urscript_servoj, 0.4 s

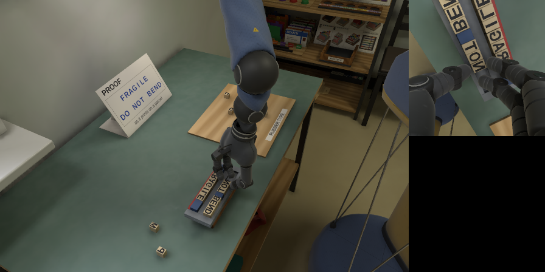R joints 106 16 -120 116 -66 -5 -109, 656 -13 86, 15 -8 -99, 44 -89 14, 16, tips 0 -20 176, 15 23 178, -15 13 175. Torso joints 666. Camera 782 595 797, -7 -75 -66, -99 14 -4
servoj([1.8560, 0.2743, -2.0928, 2.0329, -1.1579, -0.0855, -1.9016])
rq_move(228)
set_thumb([0.000, -0.020, 0.176])
set_index([0.015, 0.023, 0.178])
set_middle([-0.015, 0.013, 0.175])
set_torso([0.666])

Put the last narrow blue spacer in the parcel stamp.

servoj([1.8852, 0.2992, -2.0679, 2.0573, -1.1913, -0.0396, -1.8068])
rq_move(224)
set_thumb([0.000, -0.021, 0.176])
set_index([0.015, 0.021, 0.178])
set_middle([-0.015, 0.020, 0.177])
